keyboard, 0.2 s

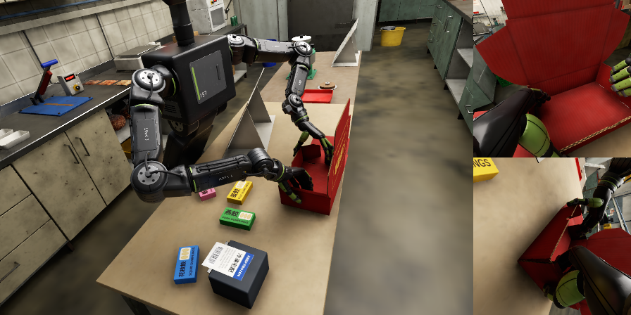R 120 630 655, 42 85 -32, 46 10 88, 11, tips 16 33 123, 21 60 125, 4 59 125, -13 56 122, -27 57 109. L 200 618 856, -21 87 -45, -87 4 49, 96, tips 17 14 121, 21 -110 121, 4 -113 121, -9 -110 120, -30 -110 99. Base. Camera 1455, -8 56 82, 99 14 0

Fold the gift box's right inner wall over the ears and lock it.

R> d4 s3 k5 e1 l6 x11 thumb 0 -1 1 middle 0 -1 -1 ring 0 -1 0 L> thumb -1 -1 1 index 0 1 1 middle 0 1 1 little 0 1 1
